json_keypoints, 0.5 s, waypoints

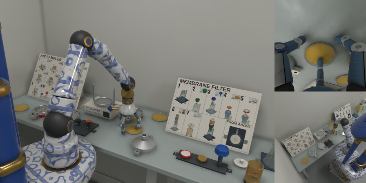R 465 -2 20, 1 -1 -100, 96 28 1, 79, tips 0 -47 146, 41 23 147, -42 24 147. Base. Camera -411 -763 724, 72 58 -39, 64 -77 4
{"arm": {"points": [464.4, -1.3, 139.7, 417.6, -16.1, 19.4, 513.0, 11.7, 19.9], "thumb": [0.0, -47.4, 146.4], "index": [40.8, 23.4, 146.8], "middle": [-42.0, 24.4, 146.5]}, "base": [0.0, 0.0, 0.000]}

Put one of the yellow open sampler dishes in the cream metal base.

{"arm": {"points": [485.2, -22.5, 157.5, 427.1, -43.8, 37.6, 543.3, -2.0, 37.4], "thumb": [0.0, -59.4, 146.4], "index": [51.8, 29.4, 146.8], "middle": [-52.2, 30.5, 146.2]}, "base": [0.0, 0.1, 0.000]}
